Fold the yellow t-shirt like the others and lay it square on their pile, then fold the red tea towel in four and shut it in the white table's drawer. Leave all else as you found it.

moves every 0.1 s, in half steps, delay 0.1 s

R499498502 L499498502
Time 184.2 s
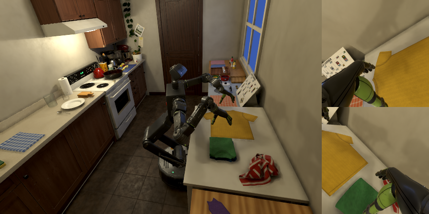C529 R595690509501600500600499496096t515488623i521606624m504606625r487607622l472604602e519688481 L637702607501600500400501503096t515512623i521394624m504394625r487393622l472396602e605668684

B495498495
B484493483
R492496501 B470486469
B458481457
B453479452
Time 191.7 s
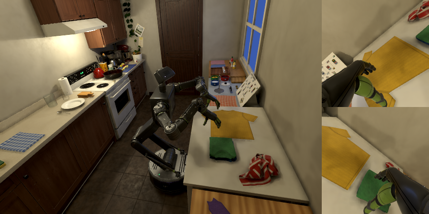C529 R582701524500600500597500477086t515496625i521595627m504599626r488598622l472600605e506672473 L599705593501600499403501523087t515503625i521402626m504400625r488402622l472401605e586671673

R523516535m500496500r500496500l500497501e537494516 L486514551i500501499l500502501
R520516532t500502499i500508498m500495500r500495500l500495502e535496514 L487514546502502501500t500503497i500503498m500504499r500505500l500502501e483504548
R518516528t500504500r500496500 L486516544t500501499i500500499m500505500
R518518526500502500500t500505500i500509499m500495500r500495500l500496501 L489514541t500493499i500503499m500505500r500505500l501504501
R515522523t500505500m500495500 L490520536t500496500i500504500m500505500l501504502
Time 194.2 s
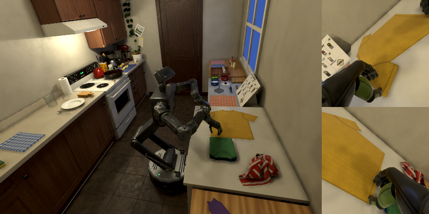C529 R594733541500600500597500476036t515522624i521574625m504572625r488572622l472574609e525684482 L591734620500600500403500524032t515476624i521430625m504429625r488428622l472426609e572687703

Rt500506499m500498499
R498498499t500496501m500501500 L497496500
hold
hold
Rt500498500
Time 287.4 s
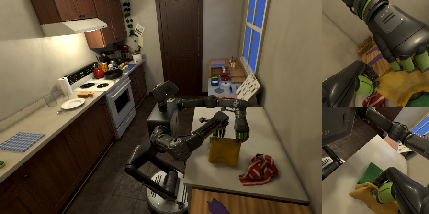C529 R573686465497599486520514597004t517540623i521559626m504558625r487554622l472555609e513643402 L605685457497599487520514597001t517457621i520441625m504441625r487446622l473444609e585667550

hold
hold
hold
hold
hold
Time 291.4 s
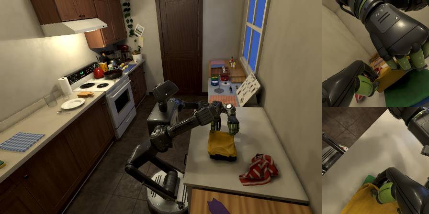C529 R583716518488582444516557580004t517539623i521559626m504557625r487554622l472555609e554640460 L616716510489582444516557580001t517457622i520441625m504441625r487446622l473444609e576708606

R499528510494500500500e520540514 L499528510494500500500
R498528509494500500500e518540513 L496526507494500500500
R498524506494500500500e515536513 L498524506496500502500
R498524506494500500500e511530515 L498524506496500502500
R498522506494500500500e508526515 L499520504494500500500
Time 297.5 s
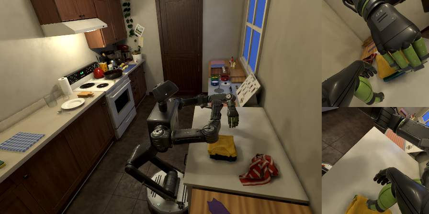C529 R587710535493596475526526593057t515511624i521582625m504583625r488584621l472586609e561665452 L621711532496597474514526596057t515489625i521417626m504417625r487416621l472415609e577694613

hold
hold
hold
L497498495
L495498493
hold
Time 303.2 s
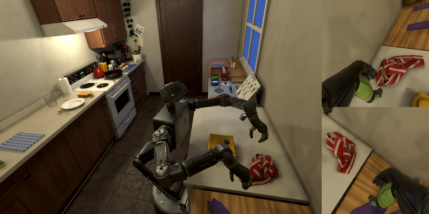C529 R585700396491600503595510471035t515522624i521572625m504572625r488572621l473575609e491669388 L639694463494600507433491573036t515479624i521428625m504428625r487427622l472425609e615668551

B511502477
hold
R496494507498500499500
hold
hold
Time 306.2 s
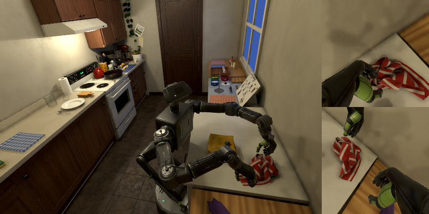C529 R596707405498600500599502488033t515523624i521571625m504571625r488571621l472574609e499672388 L642707449462592504408462511036t515479624i521428625m504428625r487427622l472425609e616670522

R511514518500490497500e507502501 L502526501499488507500e497506497
R505506512500494497500 L500516503e498502499
R502500507 Le498502499
hold
hold
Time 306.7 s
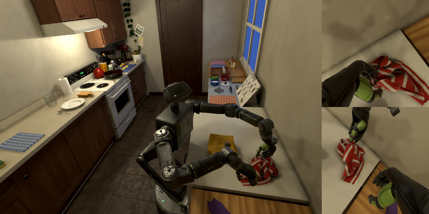C529 R599710408500600500600500493033t515523624i521571625m504571625r488571621l472574609e501673388 L642712449458591501409458503036t515479624i521428625m504428625r487427622l472425609e616672522

hold
hold
L499498504
hold
L500498506
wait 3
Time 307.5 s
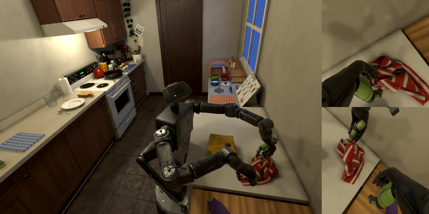C529 R599710408500600500600500493033t515523624i521571625m504571625r488571621l472574609e501673388 L643712449458591501409458503036t515479624i521428625m504428625r487427622l472425609e616672522

L496510502
L495522503
L495526503
L495520503
L495518503
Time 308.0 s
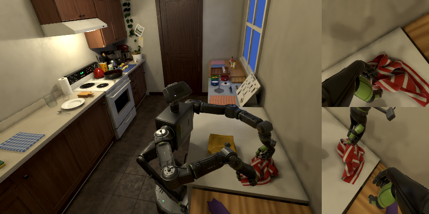C529 R599710408500600500600500493033t515523624i521571625m504571625r488571621l472574609e501673388 L642717449458591501409458503036t515479624i521428625m504428625r487427622l472425609e617674523

L495514503
L492512503
L492510503i500501500r500502500l501502500
L495506503t500495499i500503499m500501500r500506500l501506500
L496500505t500496500i500505500m500504500r500504500l500504500
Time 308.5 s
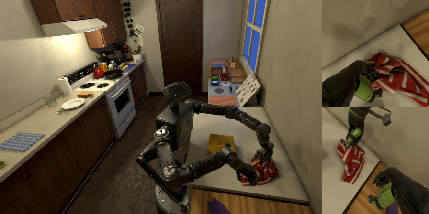C529 R599710408500600500600500493033t515523624i521571625m504571625r488571621l472574609e501673388 L640721449458591501409458503035t515479624i521428625m504428625r487428622l472426609e617677524

L496498505i500502500m500501500r500504500l500504500
L496500502t501492499i500504500m500502500r500502500l500502500
L496500502t500497500i500503500m500504500l500502500
L496500502t500497500m500502500r500503500l500504500
L496500505t499499501i500503500m500504500l500503500
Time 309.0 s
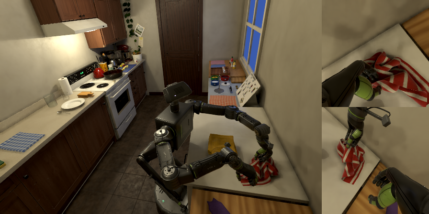C529 R599710408500600500600500493033t515523624i521571625m504571625r488571621l472574609e501673388 L639722449458591501409458503023t516471624i521434625m504432625r487434622l472432609e617677524

L496500505t500498500i500505500m500505500r500504500l500504500
L497500503t500497500r500503500
L496500502t500496500i500505500m500505500r500505500l500504500
Lm500505500
L496498502t500497500i500504500m500505500r500505500l500505500
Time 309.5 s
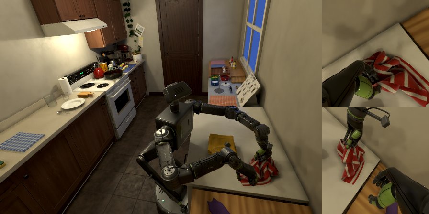C529 R599710408500600500600500493033t515523624i521571625m504571625r488571621l472574609e501673388 L639722449458591501409458503013t515468624i521440625m504438625r487439622l472437609e617678524

L495500503t500496500i500503500m500504500r500503500l500503500
Lm500501500r500505500l500505500
L497500503t501490497i500505498m500502499r500505500l500505500
L496500502t502483494i500509497m500505498r500505500l500505500
Lt502482493i499510496
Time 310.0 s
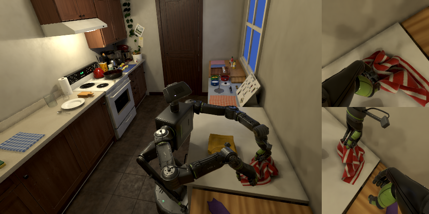C529 R599710408500600500600500493033t515523624i521571625m504571625r488571621l472574609e501673388 L638723449458591501409458503001t516460623i521445624m504443625r487446622l472444609e618678524

hold
Li499509497m500503499r500501500
Ll500501500
Lm501503499r500501500
Li500510496m501504499
L500496503t502485494r500501500l501501500
L499488504500500497500
L499480504
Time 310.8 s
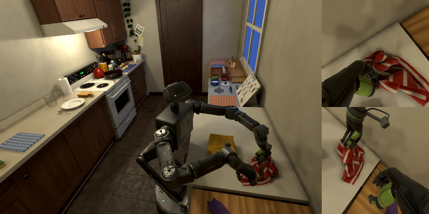C529 R599710408500600500600500493033t515523624i521571625m504571625r488571621l472574609e501673388 L638723449458591501409458503000t516459623i522445625m505447624r487449622l472447609e618678524

L500474506500502494500l500501500
L500474506500502494500
L499474507500502494500
L501474508500502494500
L501472508500502494500
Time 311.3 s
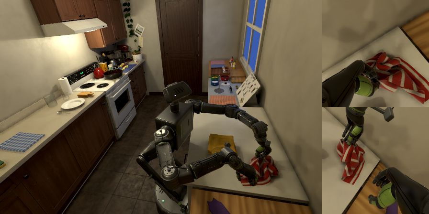C529 R599710408500600500600500493033t515523624i521571625m504571625r488571621l472574609e501673388 L638716450463593502407462504000t516458623i522445625m505447624r487450622l472448609e618676525

L499470510498504493500
L501470511499504492500
L501470514501502493500
L501470517501502493500e503480515
L502470520499504492500
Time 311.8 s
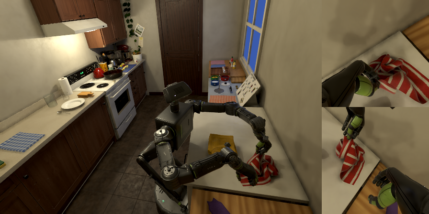C529 R599710408500600500600500493033t515523624i521571625m504571625r488571621l472574609e501673388 L638709453469595503405469507000t516458623i522445625m505447624r487450622l472448609e619672528

L502468525498504493500
L502468528498504493500
L504468529499504492500
L502466531499504489500
L503466534498504490500
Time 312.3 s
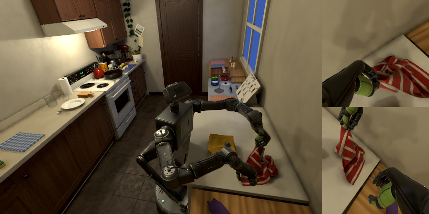C529 R599710408500600500600500493033t515523624i521571625m504571625r488571621l472574609e501673388 L640701459477597503403477511000t516458623i522445625m505447624r487450622l472448609e621667535

L503466537499504492500
L503464539499504492500
L504466538498504490500
L502478525
L499492510500502497500
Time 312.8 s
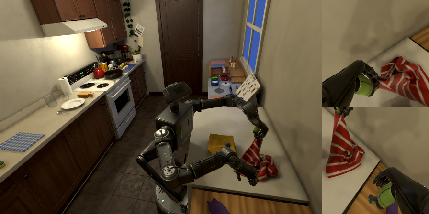C529 R599710408500600500600500493033t515523624i521571625m504571625r488571621l472574609e501673388 L641692468486599502402486514000t516458623i522445625m505447624r487450622l472448609e623664544

hold
hold
hold
hold
hold
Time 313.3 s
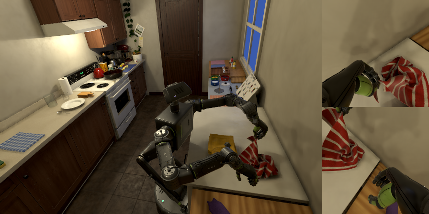C529 R599710408500600500600500493033t515523624i521571625m504571625r488571621l472574609e501673388 L641692468486599502402486515000t516458623i522445625m505447624r487450622l472448609e623664545

hold
hold
hold
hold
hold
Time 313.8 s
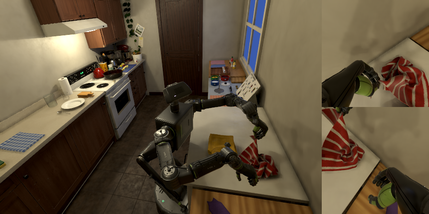C529 R599710408500600500600500493033t515523624i521571625m504571625r488571621l472574609e501673388 L641692468486599502402486515000t516458623i522445625m505447624r487450622l472448609e623664545

hold
hold
hold
hold
hold
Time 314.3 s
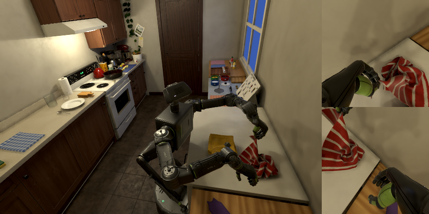C529 R599710408500600500600500493033t515523624i521571625m504571625r488571621l472574609e501673388 L641692468486599502402486515000t516458623i522445625m505447624r487450622l472448609e623664545

hold
hold
hold
R508500533500512500500
R518504565500524500500
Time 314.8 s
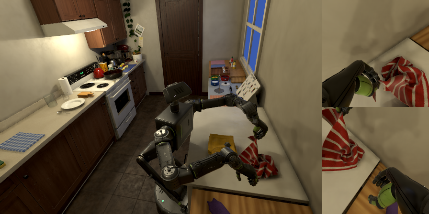C529 R599710408500600500600500492033t515523624i521571625m504571625r488571621l472574609e501673388 L641692468486599502402486515000t516458623i522445625m505447624r487450622l472448609e623664545

R523508578499528502500
R521510573499528502500
R521512568498528499500
R519514564498526499500e558490521
R516516561500524500500
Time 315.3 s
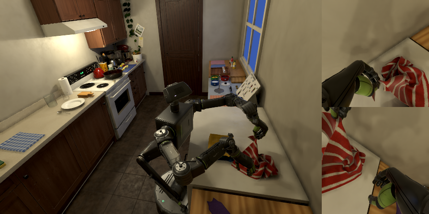C529 R605713427500600500594500467033t515523624i521571625m504571625r488571621l472574609e514672392 L641692469486599502402486515000t516458623i522445625m505447624r487450622l472448609e623664545

R514518557500524500500
R513522553499524502500
R514520549499522502500
R512522544500522500500
R509526542500522500500
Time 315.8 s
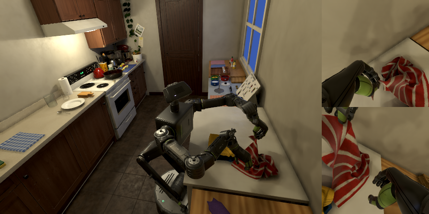C529 R609719442500600500585500447033t515523624i521571625m504571625r488571621l472574609e530671399 L641692469486599502402486515000t516458623i522445625m505447624r487450622l472448609e623664545

R507530538500520500500
R507534535500518500500
R507538532499516502500
R505536528499514502500e530516526
R503522515500510500500e517508514
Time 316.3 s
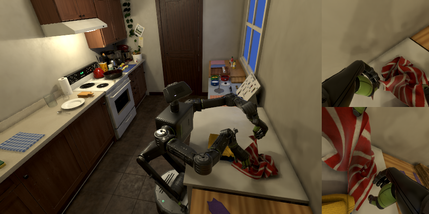C529 R612728452499600500574500433033t515523624i521571625m504571625r488571621l472574609e542676407 L641692469486599502402486515000t516458623i522445625m505447624r487450622l472448609e623663545

hold
hold
hold
hold
R499498502
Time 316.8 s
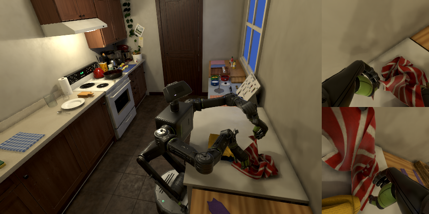C529 R612730453500600500572500431033t515523624i521571625m504571625r488571621l472574609e544677410 L641692469486599502402486515000t516458623i522445625m505447624r487450622l472448609e623663546

hold
R500510503
R502524504
R502530504
R502526501
R500520500
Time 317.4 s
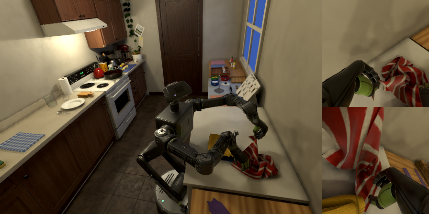C529 R613736453500600500572501431033t515523624i521571625m504571625r488571621l472574609e545679410 L641692469486599502402486515000t516458623i522445625m505447624r487450622l472448609e623663546

R499514502
R497510500
R497508500
R497506500
hold
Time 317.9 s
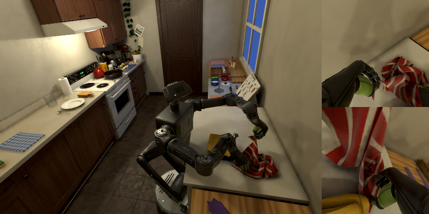C529 R613739454500600500572500431033t515523624i521571625m504571625r488571621l472574609e545682411 L641692469486599502402486515000t516458623i522445625m505447624r487450622l472448609e623663546

R497502500
hold
Ri500499500m500499500r500499500l500499500
Rt500504499r500495500l500494500
R498504499t500508499i500497500
Rt501514497i500493499m500497500
R498504499t502518495i500491498m500496499r500498500l500498500
R500504497t501516495i500491498m500495499r500497500l500498500
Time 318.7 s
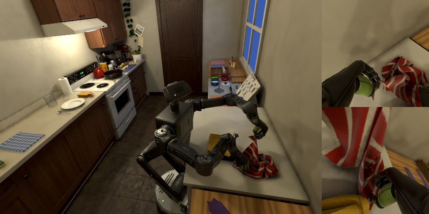C529 R613739453500600500572500431024t515530623i521568625m504569625r488567621l472568609e545682411 L641692469486599502402486515000t516458623i522445625m505447624r487450622l472448609e623663545

R501502496i500493498m500495499r500497500l500497500
R500500497500500500500t500505499r500497500l500497500
R501500498i500496499m500497500r500497500l500497500
R501500498t500504499l500497500
R501500498t500504499i500495499m500497500r500498500
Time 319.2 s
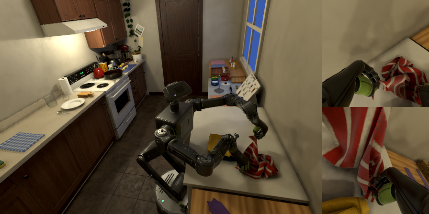C529 R614740452500600500572500431003t517544620i521560623m504563623r488563621l472565609e545682411 L641692469486599502402486515000t516458623i522445625m505447624r487450622l472448609e623663545

R501500496t500505498r500498500l500498500
R501500496i499495499m500498500r500498500l500498500
R503500497t500506498m500498500r500498500
R503500497
Rt500507498i500495499r500499500l500499500
